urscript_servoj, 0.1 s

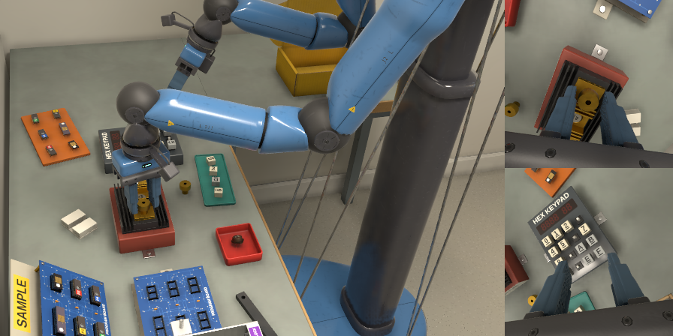R joints 7 -22 128 0 -80 -160, 392 -250 149, 45 -4 -89, -40 -90 -16, 47. L joints -19 17 82 0 -99 -57, 517 66 99, 0 0 -100, 97 24 0, 33. Torso joints 761. Base. Camera 633 949 895, -28 -73 -62, -95 29 8
servoj([0.1141, -0.3830, 2.2383, 0.0074, -1.3907, -2.7980]) # right
rq_move(128) # right
servoj([-0.3294, 0.2974, 1.4321, 0.0006, -1.7284, -0.9956]) # left
rq_move(166) # left
set_torso([0.761])
set_base([0.000, 0.000, 0.0000])

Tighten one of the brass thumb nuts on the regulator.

servoj([-0.3307, 0.2948, 1.4352, 0.0000, -1.7288, -0.4796]) # left
set_base([0.000, 0.000, -0.0001])
